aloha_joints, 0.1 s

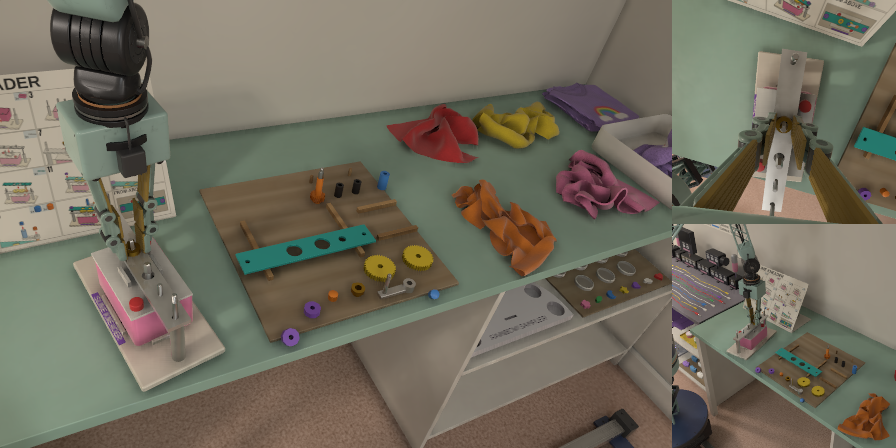R joints -16 35 131 0 14 -44, 572 156 137, 0 0 -100, 87 -50 0, 25. Torso joints 166. Base. Camera 78 -310 780, 72 20 -66, 39 -91 14
[-0.280, 0.609, 2.293, 0.002, 0.239, -0.775, 0.14, 0.166, 0.000, 0.000, 0.000]

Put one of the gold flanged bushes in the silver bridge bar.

[-0.280, 0.610, 2.293, 0.002, 0.237, -0.774, 0.21, 0.166, 0.000, 0.000, 0.000]
